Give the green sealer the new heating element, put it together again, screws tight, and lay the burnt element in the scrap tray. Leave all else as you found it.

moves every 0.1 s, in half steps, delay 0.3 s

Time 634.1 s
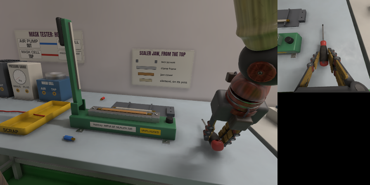C516 R563559347509584553598501482032e502414291

R490454503488496495500
R479428508477494492500
R469416514468490491500
R462410520464488490500
R458416521464486490500
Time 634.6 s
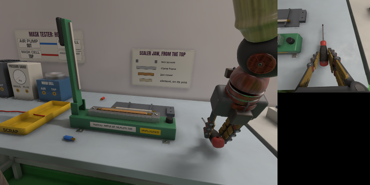C516 R563556347510586550599498484032e499410291

R454422522462486492500
R451422523460486493500
R448420528457486494500
R443420532455484495500
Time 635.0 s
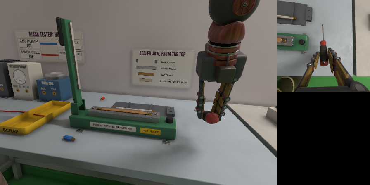C516 R556539351513595529599489493032e484396296

R441424534451484498500
R443428534449486498500
R445436533450488500500
R446440535450488500500
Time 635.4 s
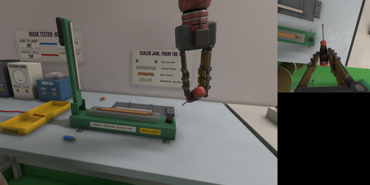C516 R546524357516599502598484507032e472391302

R446446537449490503500
R450452536449494503500
R453462533450500500500
R457472532451504498500
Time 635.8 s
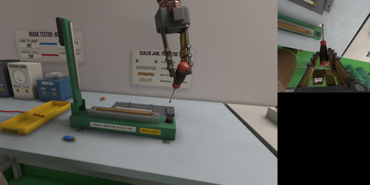C516 R535511364518594470597488521032e466393314

R461482528455506497500
R466492525458508498500
R476500518466506498500
R486506510477504499500
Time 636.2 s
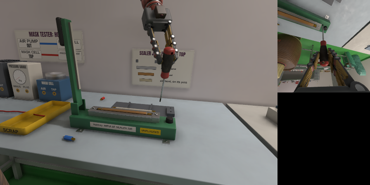C516 R526503372518578440597496525032e465404331

R494504502487502498500
hold
hold
hold
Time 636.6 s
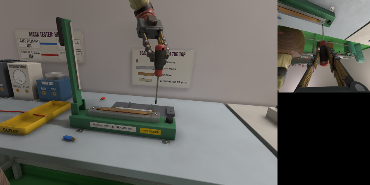C516 R521503377517561423598500521032e466418344

hold
hold
hold
hold
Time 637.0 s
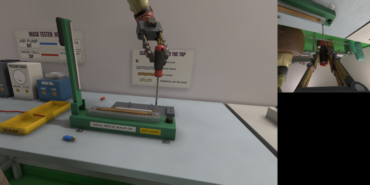C516 R521504377517559421598500521032e466419345

R499496496
hold
R499498496
hold
hold
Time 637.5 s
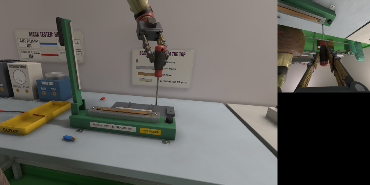C516 R521504377517559421598500521032e466419345

R496506495
R497518490
R497522490
R498518492
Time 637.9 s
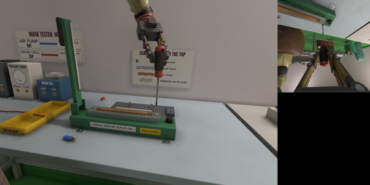C516 R522504377517559421598500521032e467419345

R496508495
hold
hold
hold
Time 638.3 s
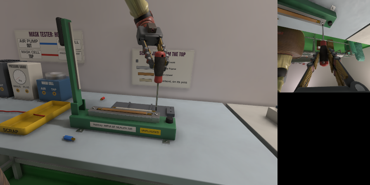C516 R521509376517559421598500521032e467420345

hold
R499502496
R500506492
R500508492
R498504494
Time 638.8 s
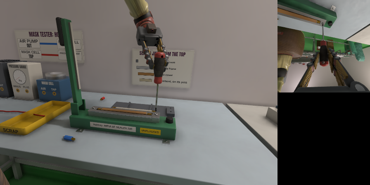C516 R521509375517559421598500521032e467420345

R497504497
R497504497
hold
hold
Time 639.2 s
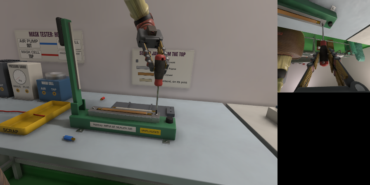C516 R522511375517559421598500521032e467421345

R499502496514500504500
R499500496527500507500
R498500494536500508500
R498500494538500508500
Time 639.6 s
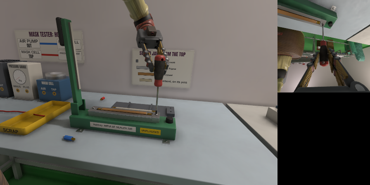C516 R521511375517559421598500521032e467421346

R499500496536502508500
R497500497536500510500
R497502497534500511500
R496502495536500510500
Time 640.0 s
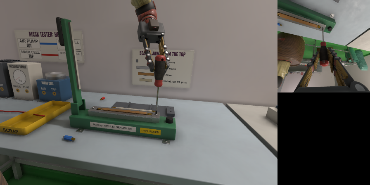C516 R522511374514575435598500521032e466411337

R498502492536502510500
R498502492536502510500
R498502492536500510500
R496504495538500508500
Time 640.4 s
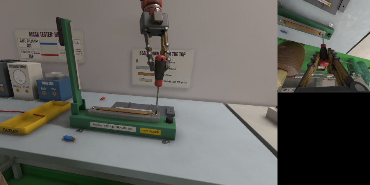C516 R522510374510589455598500521032e465400326

R498504494538500508500
R498506494538500508500
R500506494535500506500
R500506494529500506500
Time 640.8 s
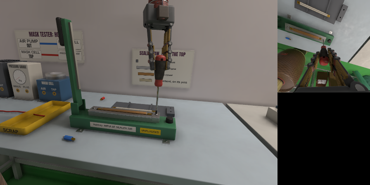C516 R522510373504597478598501521031e464393314

R499506496515500502500
R498508499502500499500
hold
hold
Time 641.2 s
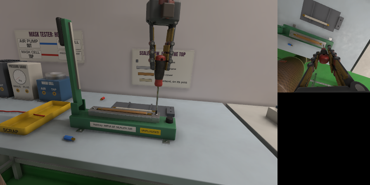C516 R522509372499600500598501521031e463388305

hold
hold
R496508495499500498500
R497508497
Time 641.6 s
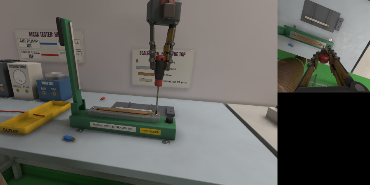C516 R522509372499600500598501521031e463388305

hold
hold
R494506495499454498500
R491504497501406498500
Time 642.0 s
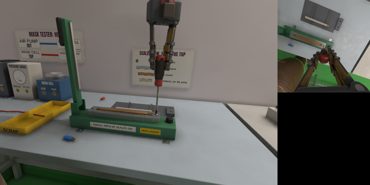C516 R522509372499600500598501521031e462388304

R490504495501380498500
R492504494501378498500
R494504493500378500500
R496504493500380500500
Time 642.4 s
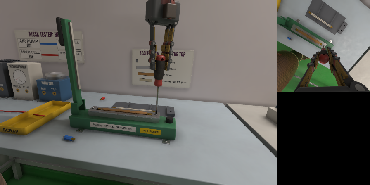C516 R522509372499600500587501549031e462387304

R498504492502380499500
R497502490502378499500
R498502492501378498500
R498500492501378498500
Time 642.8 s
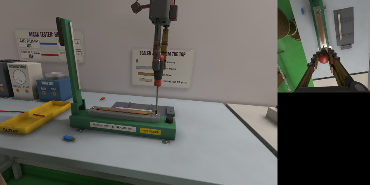C516 R521510371499600499521501598031e461387304

R500500494501378498500
R502500493502378499500
R503500495502380499500
R503500497502380499500
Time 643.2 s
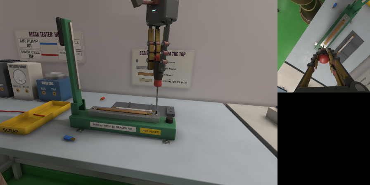C516 R521510370500600500440500580031e461387303

R503500497501378498500
R501502498501378498500
R502502499501378498500
R502500499502378499500
